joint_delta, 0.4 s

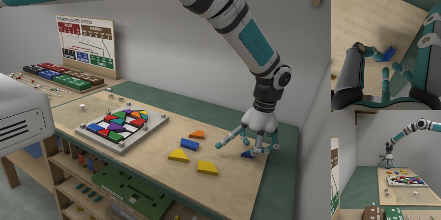R joints 32 69 58 0 52 92, 647 -363 39, 0 0 -100, -56 -83 0, 30, tips 0 -23 133, 112 -36 130, 14 19 133, -14 19 133, -109 -35 132. Torso joints 812. Base. Camera 20 -423 438, 75 49 -44, 57 -82 5

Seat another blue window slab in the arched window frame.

R499521484500497483501t500501500i502499498m500499500r500500500l496499496 B500500500
